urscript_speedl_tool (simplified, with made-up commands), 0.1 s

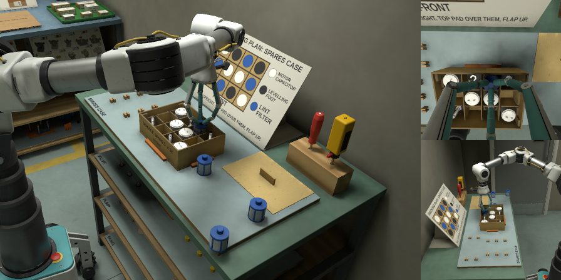R 14 668 1054, 0 100 0, 11 0 -99, 11, tips 0 -12 198, 11 6 199, -9 6 198. Base. Camera 764, 4 57 82, 100 -7 0

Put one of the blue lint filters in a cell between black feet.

speedl(in_tool([0.000, 0.001, 0.032, 0.00, 0.00, 0.00]), a=5)
rq_move(255)
set_thumb([0.000, -0.023, 0.012])
set_index([0.035, 0.010, 0.015])
set_middle([-0.037, 0.015, 0.010])
set_base([0.000, 0.000, 0.00])
